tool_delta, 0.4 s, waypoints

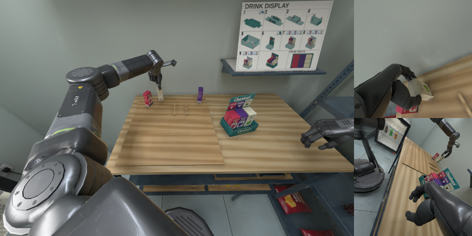R 533 411 253, 1 100 0, -94 1 34, 31, tips 15 24 124, 24 70 126, 7 70 126, -10 40 66, -22 39 60. L -126 397 708, -1 100 1, 24 1 -97, 43, tips 15 -17 124, 24 -75 126, 6 -75 126, -10 -40 60, -21 -40 54. Base. Head 35 43. Camera 544, -1 70 71, 100 2 0

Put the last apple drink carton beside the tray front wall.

R500499500500500500499t500500500i500500500m500500500r500500500l500500499 L560573472503497526486t501486498i499507499m500507498r500499497l500500498 B500500500
